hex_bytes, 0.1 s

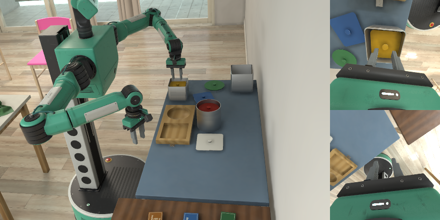R -195 889 1185, 0 100 0, -60 0 -80, 37. L -18 994 1911, 0 100 -1, -97 1 25, 37. Base. Camera 1131, -5 54 84, 100 9 0

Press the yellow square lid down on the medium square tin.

800800800800800800A94800800800800800800A8E800800800
